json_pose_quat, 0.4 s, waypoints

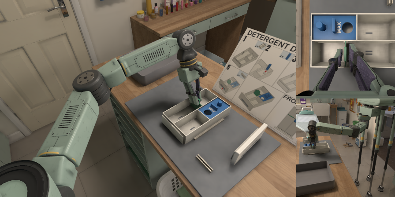R 829 0 878, -10 -38 -92, -96 27 -1, 16. Camera 319 -242 1429, 50 51 -70, 66 -75 -8
{"arm": {"position": [0.829, 0.000, 0.878], "rotation": [0.156, 0.593, -0.780, 0.124], "gripper": 0.016}}

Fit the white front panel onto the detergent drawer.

{"arm": {"position": [0.825, -0.020, 0.914], "rotation": [0.133, 0.642, -0.744, 0.128], "gripper": 0.032}}
